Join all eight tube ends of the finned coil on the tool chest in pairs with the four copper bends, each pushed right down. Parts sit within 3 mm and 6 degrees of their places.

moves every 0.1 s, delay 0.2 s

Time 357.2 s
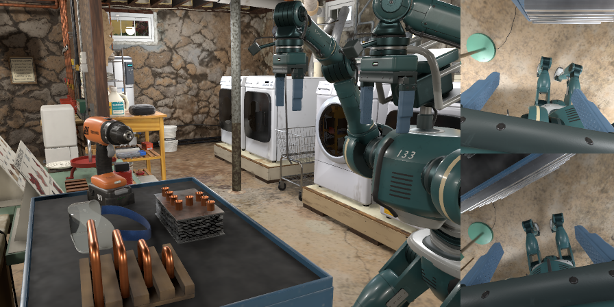C512 R536526493500600499479501598110e580501547 L571530433500600499479501598110e636505410

hold
R500498500 L500498500
R500494500e500494500 L500494500e500494500
R500489500e500487501 L500489500e500488500
R500484500e500482501 L500484500e500482499
R500479500e500481499 L500479500e500480500
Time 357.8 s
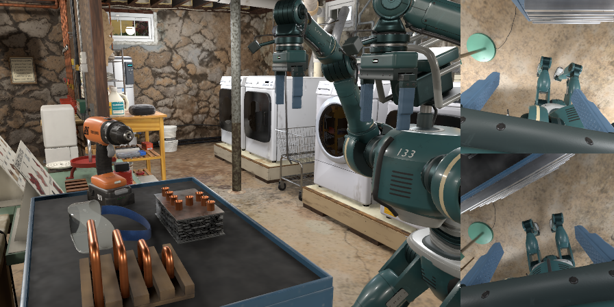C512 R536523494500600499479501598110e579498547 L571527433500600499479501598110e636502410

R500475500e499481497 L500475500e499478502
R500475500e499481497 L500475500e499478502
R500479500e500481499 L500479500e500480500
R500481500e500480500 L500480500e500480500
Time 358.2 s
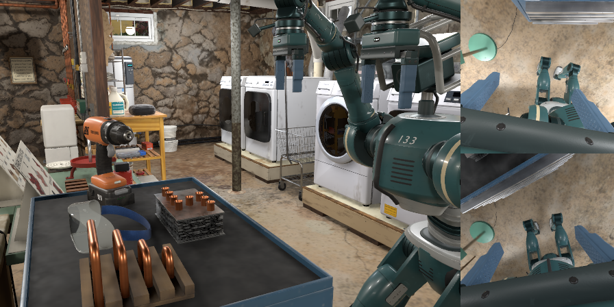C512 R536512494500600499479501598110e579490546 L571517433500600499479501598110e636493411

R500480500e500480500 L500480500e500480500
R500480500e500480501 L500481500e500480500
R500481500e500480500 L500481500e500480500
R500480500e500480500 L500480500e500480500
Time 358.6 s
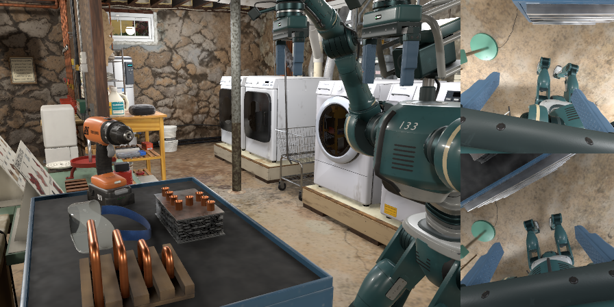C512 R536503494500600499479501598110e579481546 L571508433500600499479501598110e635484411

R500481500e500480500 L500481500e500480499
R500481500e500480501 L500481500e500480499
R500480500e500480501 L500480500e500480500
R500479500e500480499 L500479500e500480500
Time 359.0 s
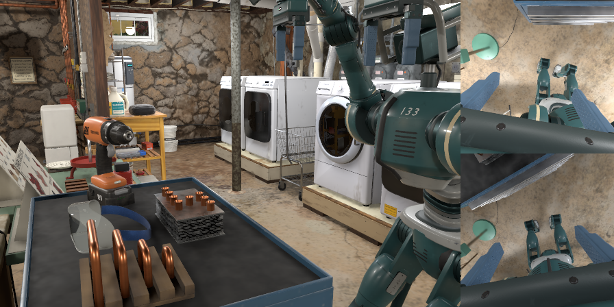C512 R536495494500600499479501598110e579472546 L571499433500600499479501598110e636475411

R500479500e500480499 L500480500e500480500
R500481500e500480500 L500481500e500480500
R500482500e500480501 L500482500e500481500
R500481500e500480501 L500481500e500480500
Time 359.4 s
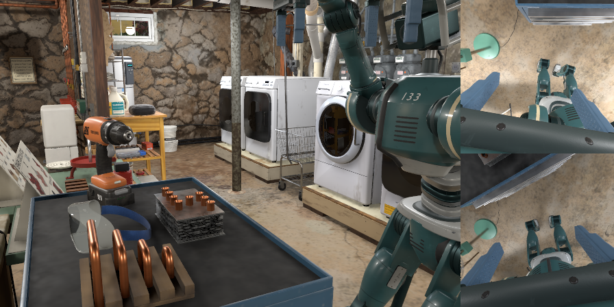C512 R536486494500600499479501598110e579465546 L571491433500600499479501598110e635468411

R500483500e501479502 L500483500e501481499
R500489500e501480503 L500488500e501484497
R500494500e501489502 L500494500e501491498
hold
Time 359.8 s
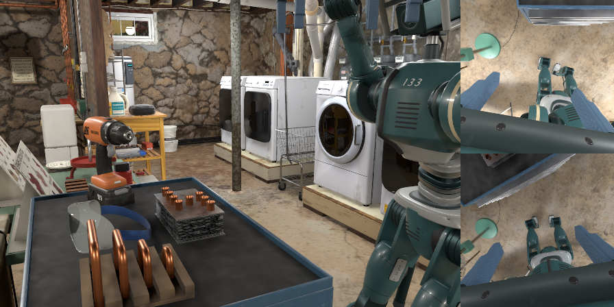C512 R536479494500600499479501598110e580454547 L571483433500600499479501598110e636458410

hold
hold
hold
hold
B503501496
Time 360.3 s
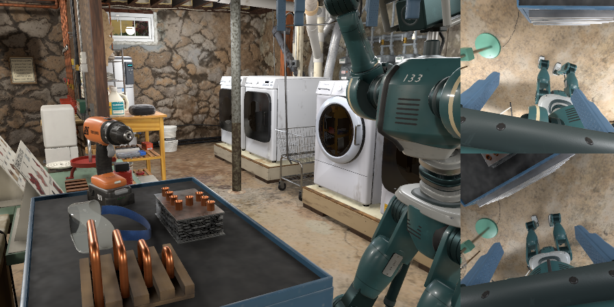C512 R536478494500600499479501598110e580453547 L571482433500600499479501598110e636457410

B511503484
B522506468
B531508454
B539509443
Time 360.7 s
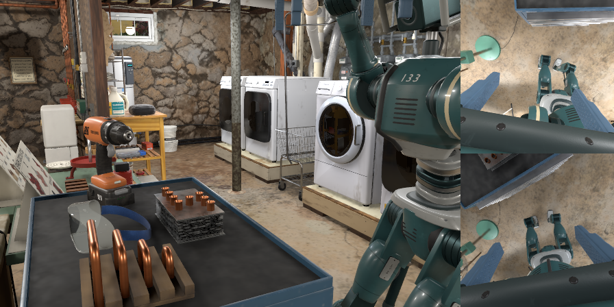C512 R532478496500600499484501599110e577453548 L563482435499600499484501599110e627457408

B545510436
B548510432
B547510432
B543510437
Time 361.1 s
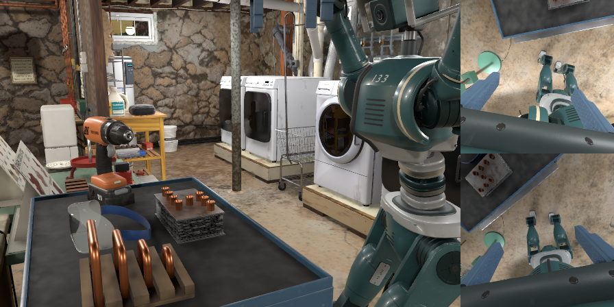C512 R511478510500600499503501600110e566453551 L530482443499600499503501600110e588457405

B538509443
B530507454
B521505469
B510503485
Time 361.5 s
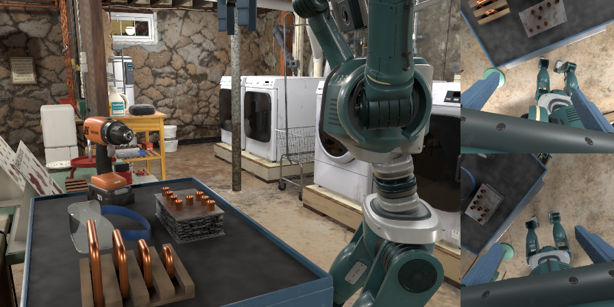C512 R495478525500600499520501598110e558453556 L503483456500600499521501598110e553457408

hold
hold
hold
hold
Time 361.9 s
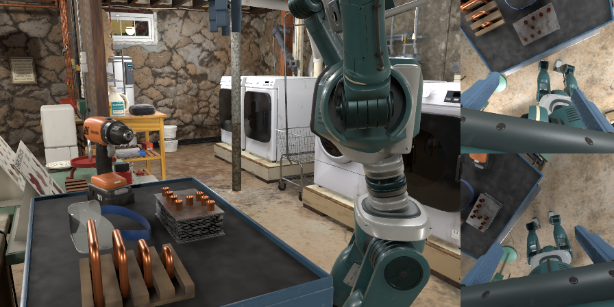C512 R494478527500600499523501597110e556453557 L500482458499600500523501597110e548457409

hold
hold
hold
hold
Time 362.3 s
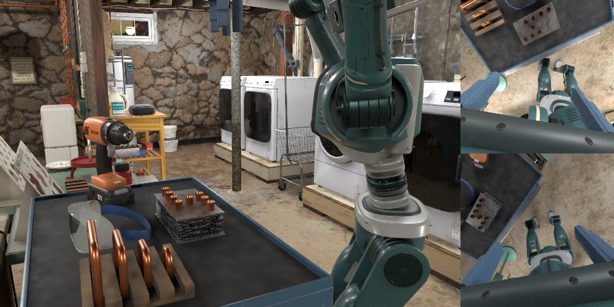C512 R494478527500600499523501597110e557453557 L500482458499600500523501597110e549457409

L499501499500499500460
L496505493500494500460
L493510486500489500460
L491513481500485500460
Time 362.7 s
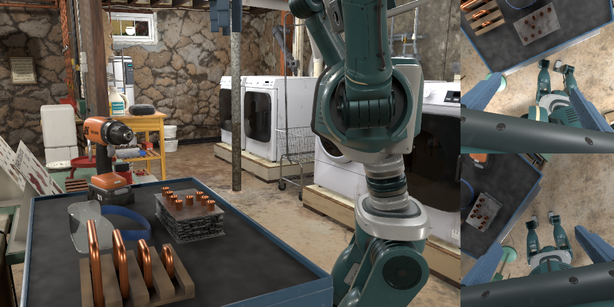C512 R494478527500600499523501597110e557453557 L499483457499600499520501598096e549458408

L490515478500482500460
L489517478500482500460
L489517478500482500460
L489517478500481500464
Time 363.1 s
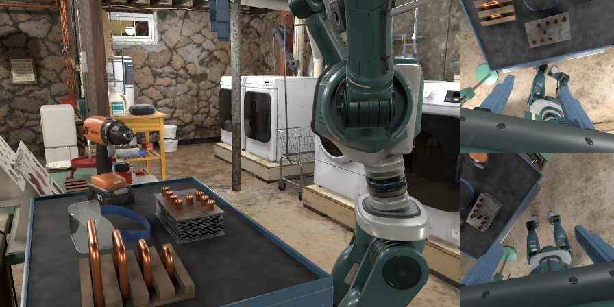C512 R494478527500600499523501597110e557453557 L494490448499600500494500600060e549461403

L489517478500482500500
L490517478500482500500
L490517479500482500500
L489518479500481500500
